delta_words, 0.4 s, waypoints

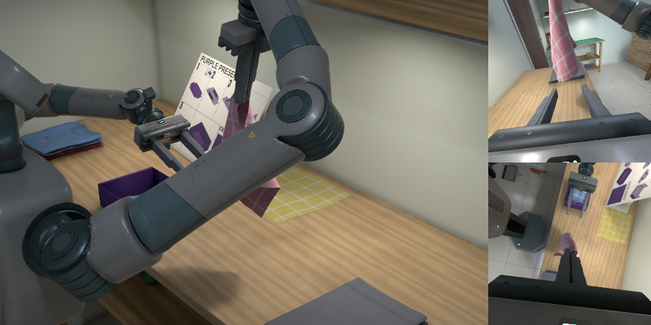R -20 522 1500, -17 96 24, 73 -4 68, 2. L -136 746 1650, 58 31 -76, -80 1 -60, 60. Base. Camera 1754, -1 41 91, 100 3 0

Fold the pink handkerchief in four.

R left 1 away 5 tipnear 1 ccw 11 tipright 8 close 2 B500500500
